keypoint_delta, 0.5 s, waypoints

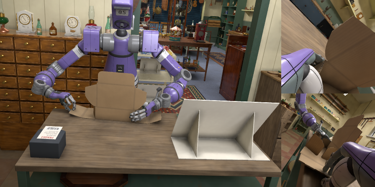R -363 607 1370, 51 86 -10, 84 -52 -17, 14, tips 15 33 125, 23 62 125, 6 62 125, -10 40 66. L -10 567 1333, -100 10 1, 0 -18 98, 96, tips 20 26 115, 20 -113 121, 4 -113 125, -14 -118 117. Base. Camera 630, 2 33 94, 100 -7 0

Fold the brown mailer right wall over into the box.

R501509500496504500503499499t500497501i500499500m500500500r500500500 L499504501501499500500497500t496500501i499503502m500500500r500499500 B500500500
